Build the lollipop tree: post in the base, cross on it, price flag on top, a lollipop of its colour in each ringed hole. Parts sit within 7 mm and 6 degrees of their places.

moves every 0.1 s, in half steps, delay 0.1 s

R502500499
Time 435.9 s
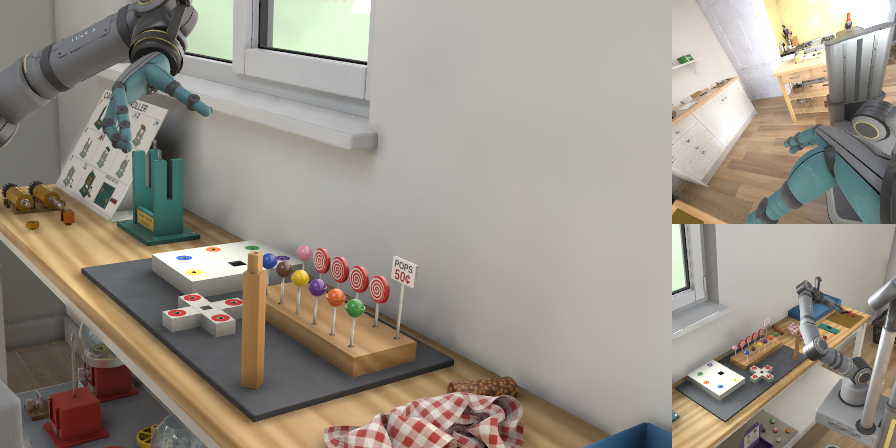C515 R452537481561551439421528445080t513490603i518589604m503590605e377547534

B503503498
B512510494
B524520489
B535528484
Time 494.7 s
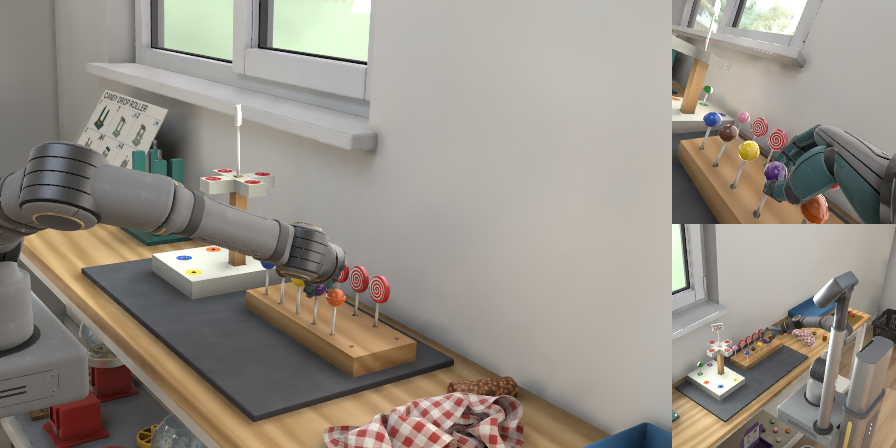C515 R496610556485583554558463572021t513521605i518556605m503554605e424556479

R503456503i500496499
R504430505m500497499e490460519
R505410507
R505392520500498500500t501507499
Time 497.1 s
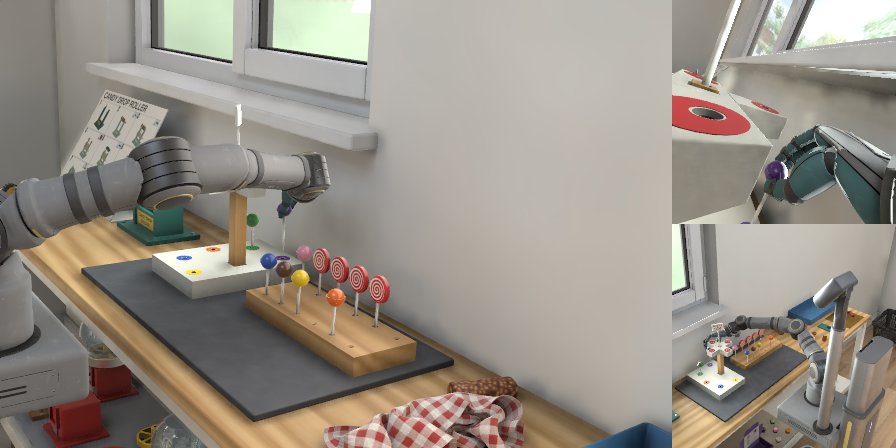C515 R479600637467582547524459588021t513522605i517556605m503554605e442563531

hold
hold
hold
R501502497502500499500
R501506497504500499500
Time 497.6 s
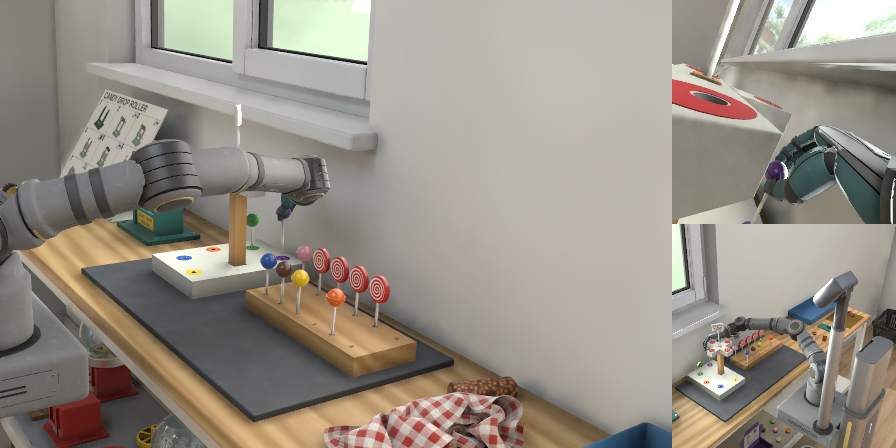C515 R478601637467582547524459588021t513522605i517556605m503554605e442563531

R502510495506500498500
R501514496
R501518497
R501524497t500508499i500494499
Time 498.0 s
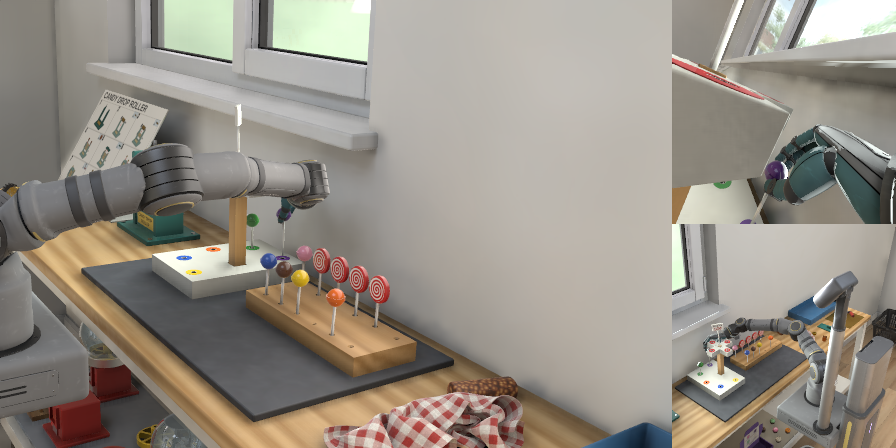C515 R479602637468581549523457587021t513522605i517556605m503554605e443565530

R500532500
R500536500
R500528500
hold
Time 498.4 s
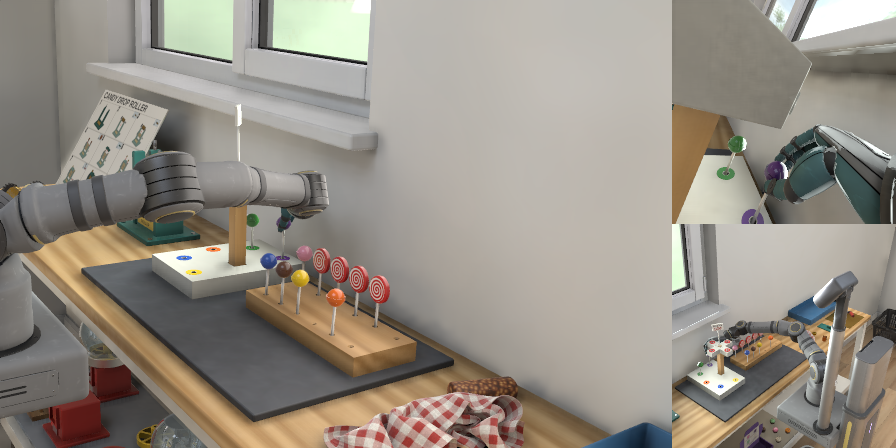C515 R479607637468581549523457587021t513522605i518556606m503554605e443567530

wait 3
Rt500506499i500496499
Rt500502500i500499500m500499500
Rt500499500i500501500m500501500
Rt500499500i500502500m500502500
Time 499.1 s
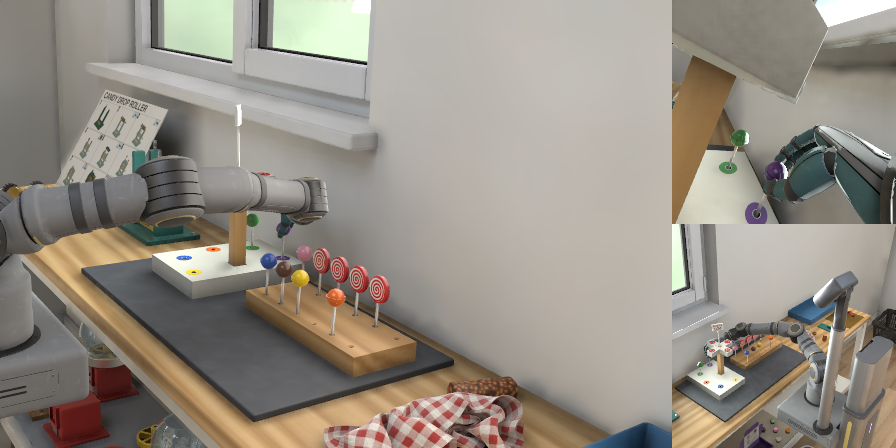C515 R479609637468581549523457587022t513521605i518556606m503554606e444568530

Rt500498500i500502500m500502500
Rt500498500i500502500m500503500
Rt500495500i500505500m500506500
Rt500493500i500507500m500509500
Rt500495500
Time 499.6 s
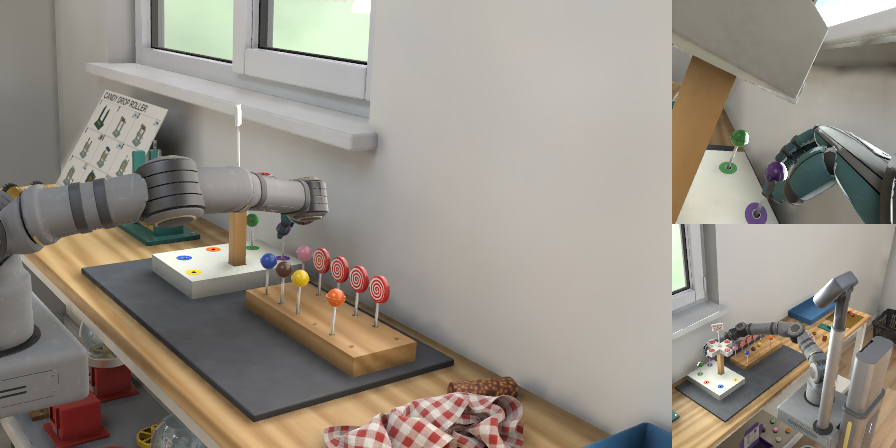C515 R479609637468581549523457587028t512518605i518560606m503558605e444568530

Rt500497499
hold
hold
R501496497t500499500
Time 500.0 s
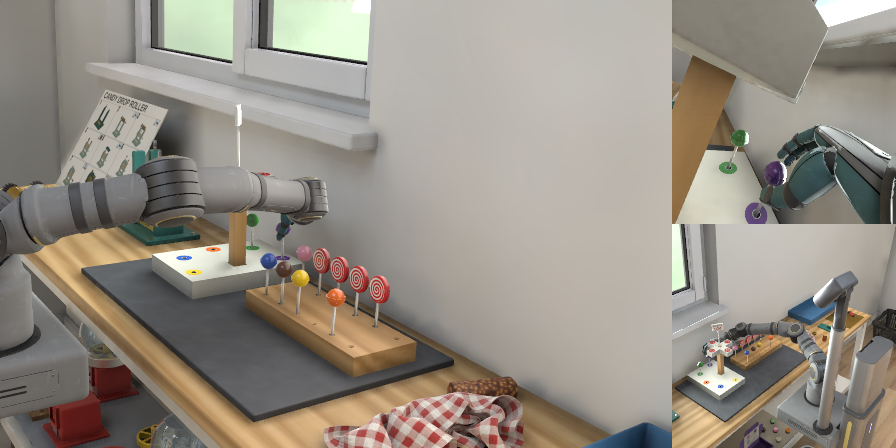C515 R479609637468581549523457587039t512513605i518565606m503565606e444568530

R504480488
R508458476500502500500e494468483
R511434458499508496500e488442462
R513420440497514492500
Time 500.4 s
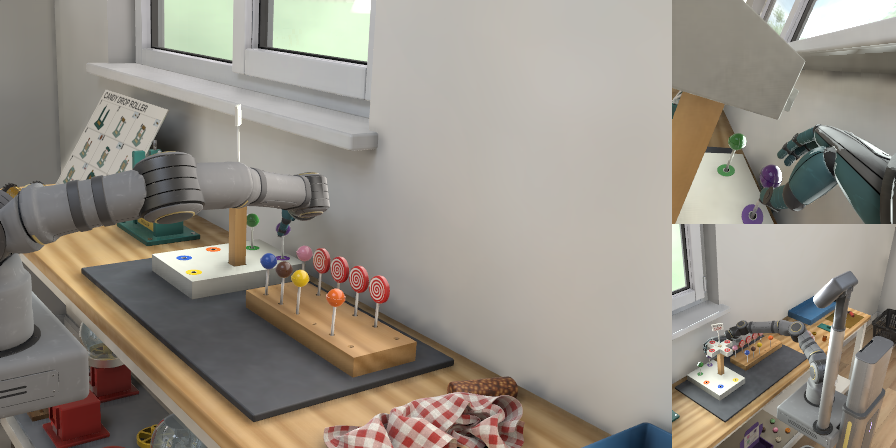C515 R479605635468581549524457587040t512512605i518565606m503566606e443567529

R512420415493524487500
R511432394490530484500
R512450379489536481500
R513468374486540479500
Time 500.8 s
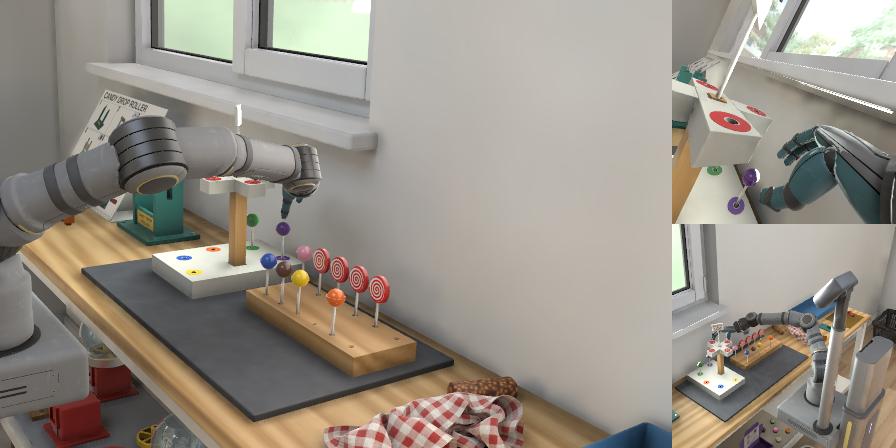C515 R482593621481585550532458585040t512512605i518565606m503566606e439553517

R514484374486542478500
R516496378486542478500
R517502381486542478500
R517508386486542478500
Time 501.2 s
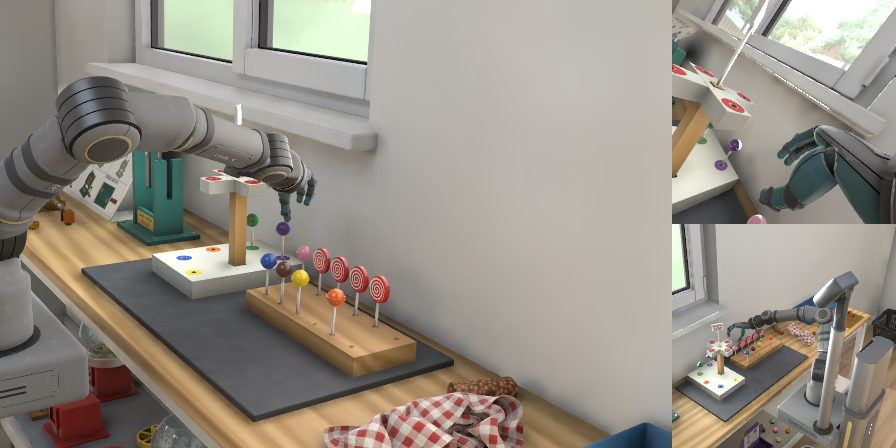C515 R485591601503589545546458579040t512512605i518565606m503566606e427540502

R517510388486542478500
R519514387488540477500
R521518386488540479500
R522520384488542479500
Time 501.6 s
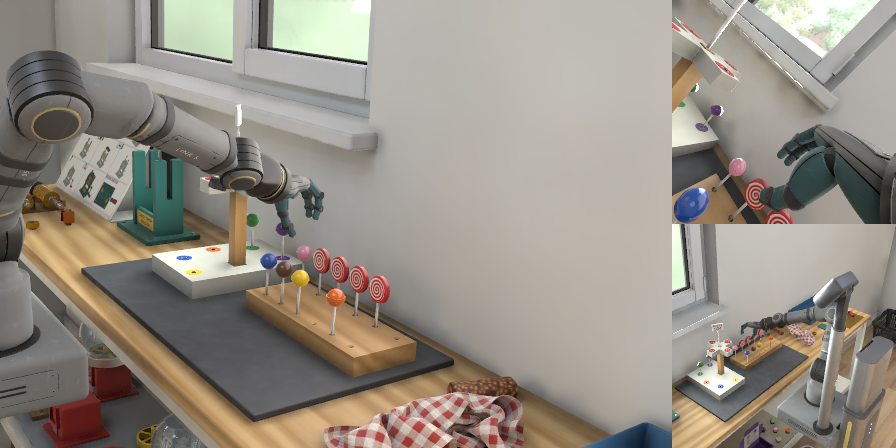C515 R489592583524590536558457570040t512512605i518565606m503566606e415533494

R523524381486542478500
R525528379486542478500e456490478
R528532375486540479500
R529534379489536481500
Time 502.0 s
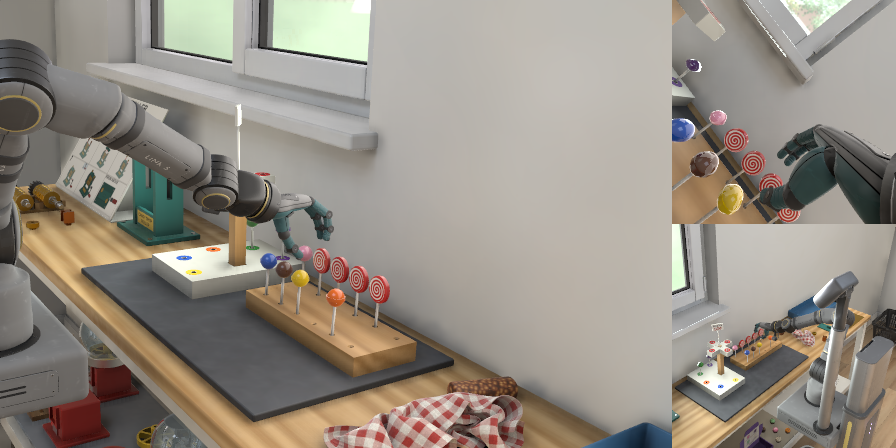C515 R493596563542588522567454558040t512512605i518565606m503566606e407530490

R527534397490530484500
R522532420492522488500
R517522452
hold
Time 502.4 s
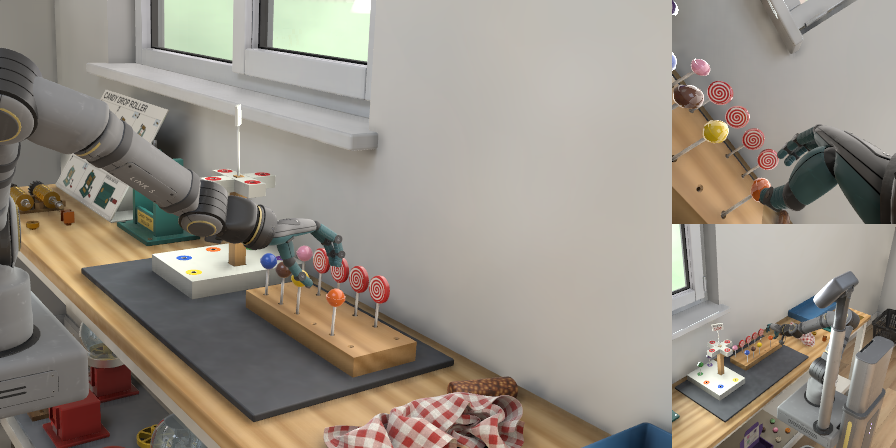C515 R497601547552585511571450549040t512512605i518565606m503566606e404532485

hold
R501500497500502500500
hold
R500500500
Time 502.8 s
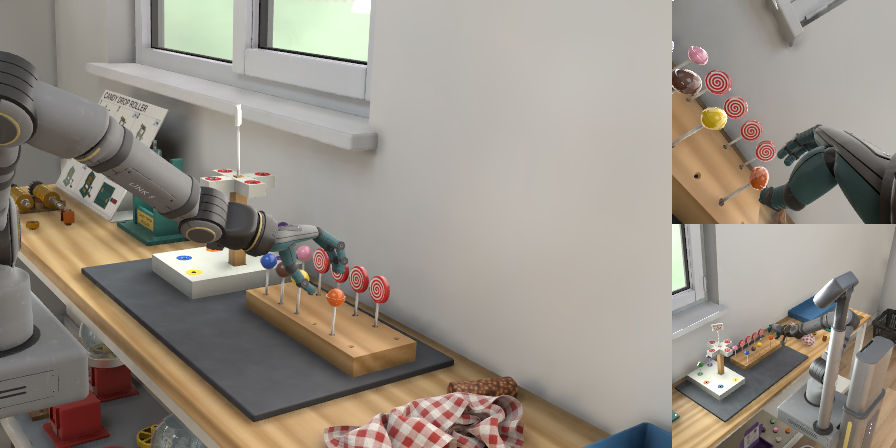C515 R498602545552585509572450549040t512512605i518565606m503566606e404533484

hold
R505506502500498500500
R513516506498494501500
R520526508
R520530510498494501500
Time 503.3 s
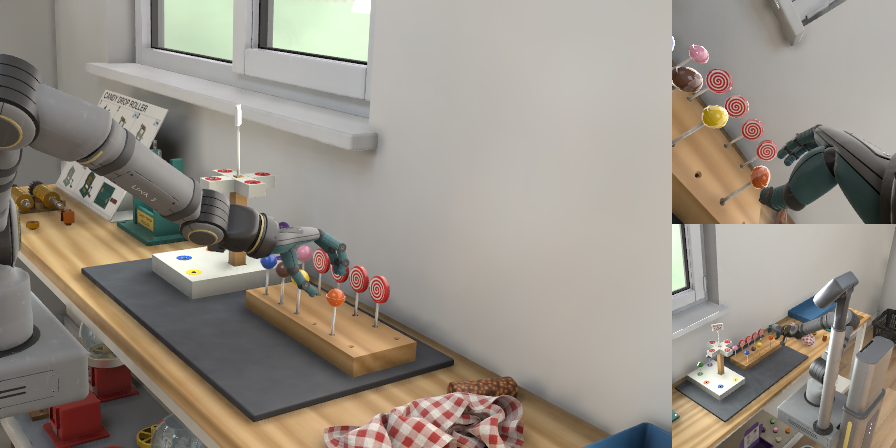C515 R499603545552585509571450550040t512512605i518565606m503566606e405534484

R520530508
R517530507
R515526505
hold
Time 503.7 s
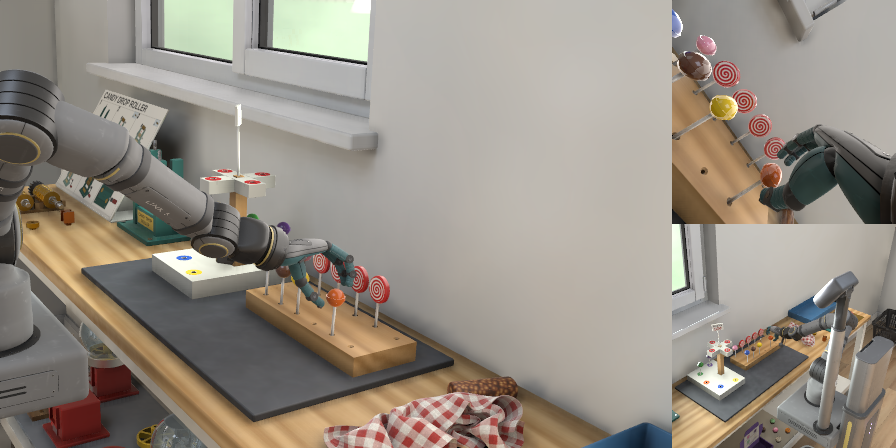C515 R502608546552585510570451551040t512512605i518565606m503566606e411538483

R505508502
hold
Rt500506500i500494500m500494500
hold
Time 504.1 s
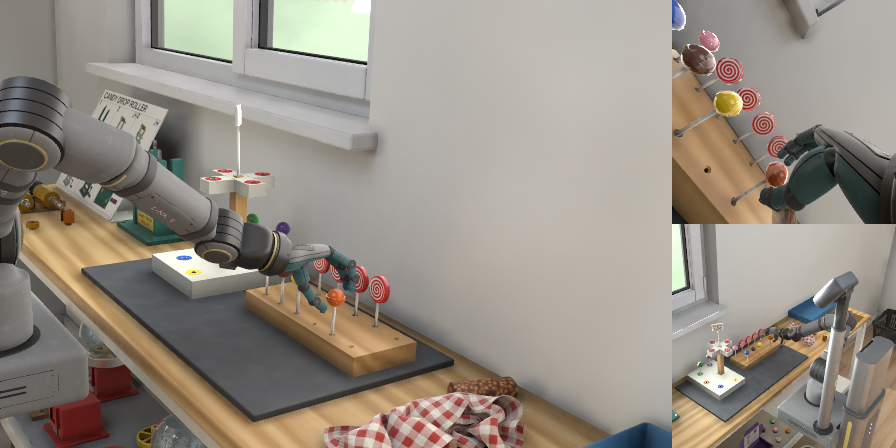C515 R503610547552585510570451551040t512512605i518565606m503565606e413539482

Ri500493500m500494500
Rt500505500i500493500m500494500
Rt500505500i500493500m500494500
Rt500505500i500493500m500494500
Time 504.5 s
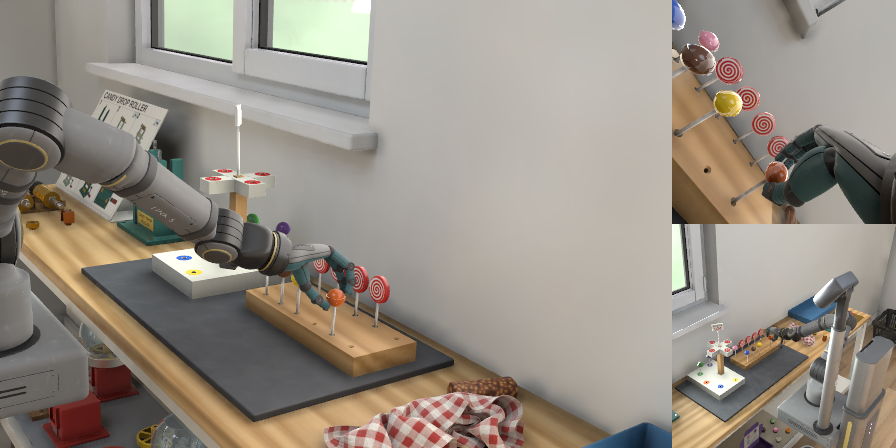C515 R503610547552585510570451551025t512519605i518557606m503557606e413539482

Rt500501500i500492500m500494500
Rt500502499i500496499m500499499
Rt501507498i500495498m501499499
Rt501511498i500495498m501499499
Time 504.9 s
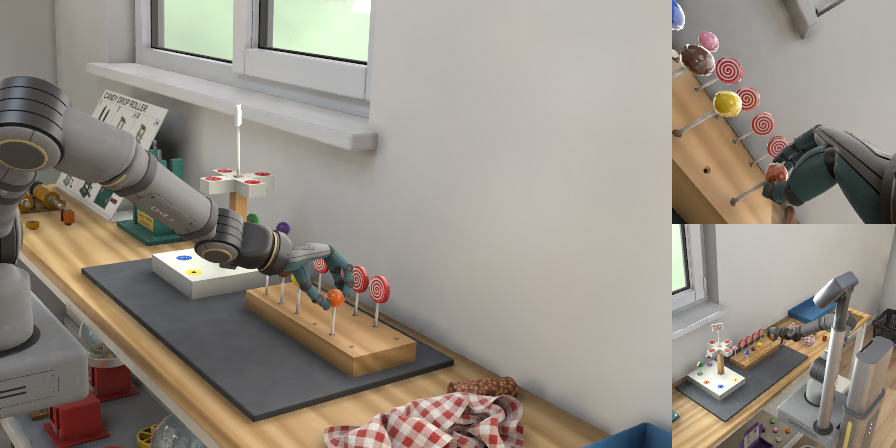C515 R503610547552585510570451551021t512519605i518552606m503553605e413539482

R501490502
R503468501m500498499
R499444504i499494498
R495426510t501508498m500497499
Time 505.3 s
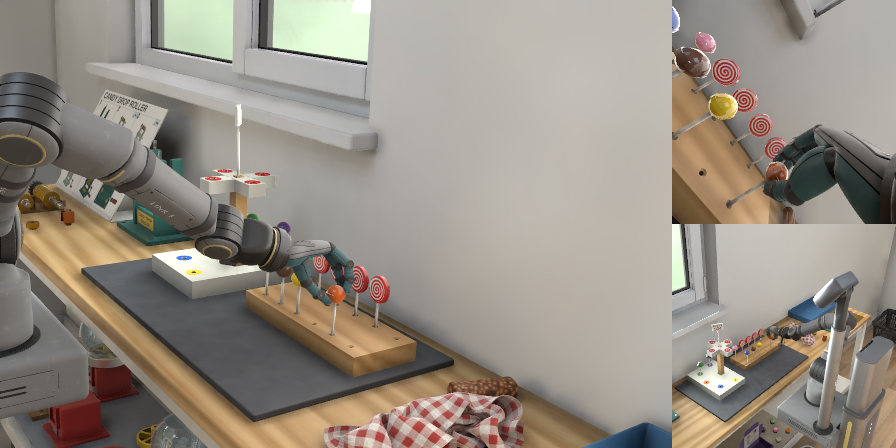C515 R503607547552585510570451551020t512521605i519553606m504554605e412538483

R481414524
R460406542
R439404560
R424408574
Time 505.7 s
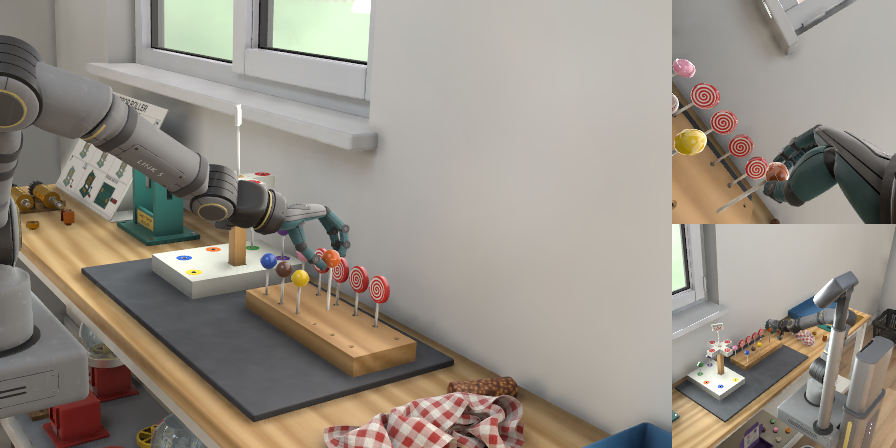C515 R499593551552585510570451551020t512520605i518553606m504554605e404529490

R417416583e399448579
R413426588e408466563
R412432593e417480542
R410434594500498500500
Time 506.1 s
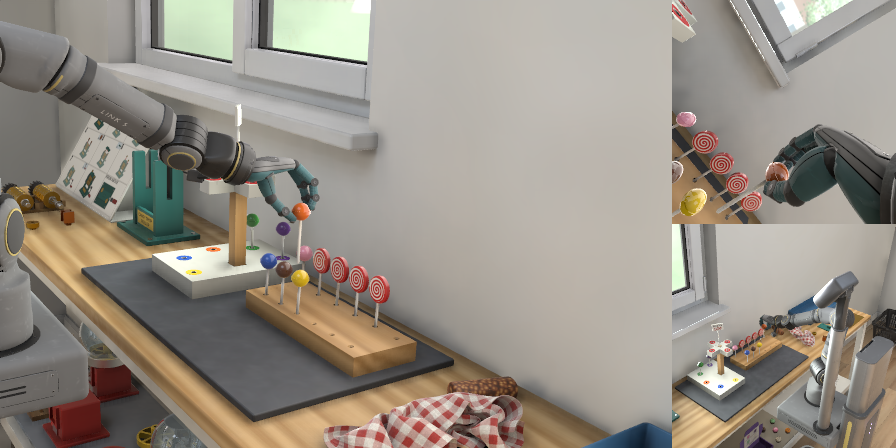C515 R486579563552585510571451551020t512520605i518553606m504554605e387520502

R409434596
R408436599
R407438601
R405444602500496500500
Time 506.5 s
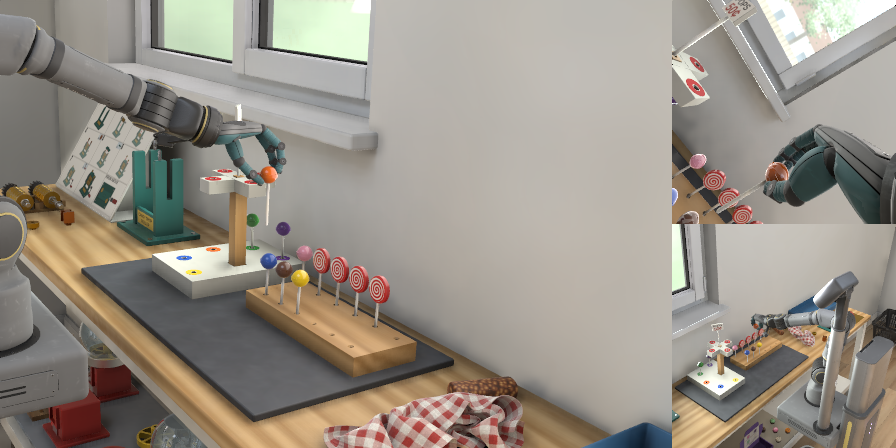C515 R472568579553584510570450551020t512520605i518553606m504554605e377518506

R407448603
R408452605502498499500
R412456610502498499500
R413460614502498499500
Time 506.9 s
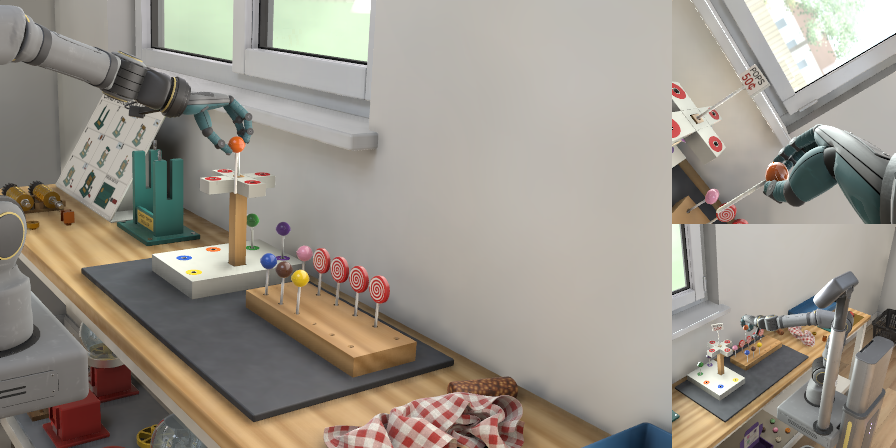C515 R457560595553584511569450552020t512520605i518553606m504554605e377518507

R416468617502498499500
R419476618502498499500
R425492622
R432506626502498499500
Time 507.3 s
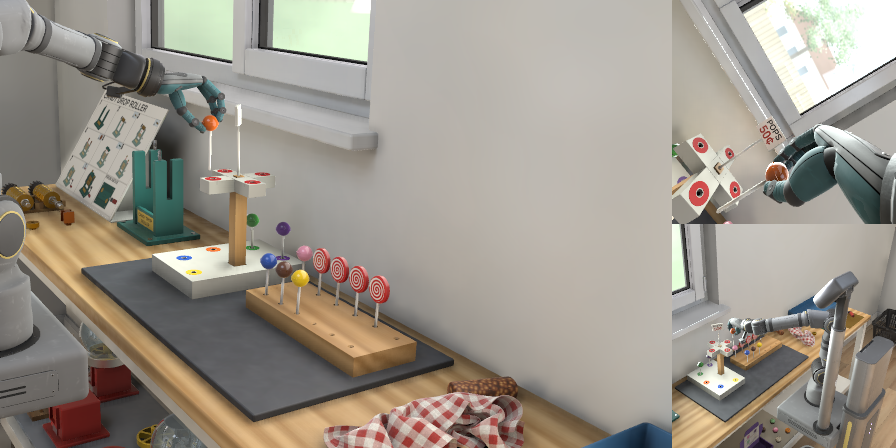C515 R444555614554584512569449552020t512520605i518553606m504554605e380517516

R447530625501498497500
R465556621t502509498
R485582607503498497500
R504604590
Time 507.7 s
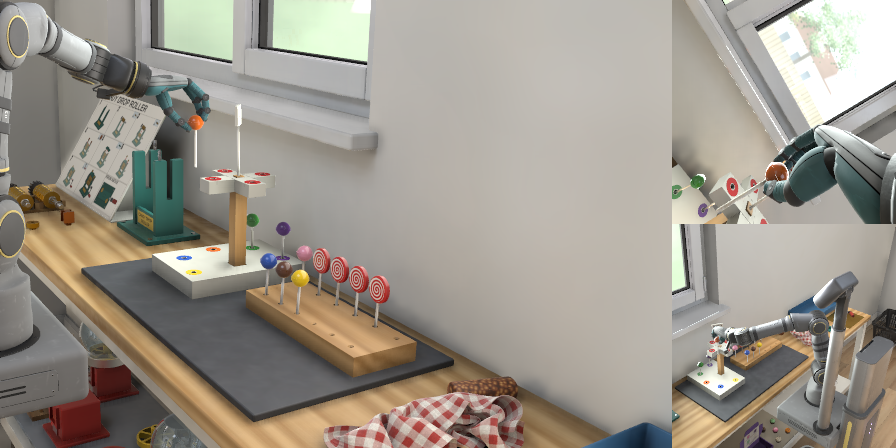C515 R435560634554583512568448552020t513520605i518553606m504554605e383518533

R520620567504496499500e511536590
R532630548
R534634530
R534634518
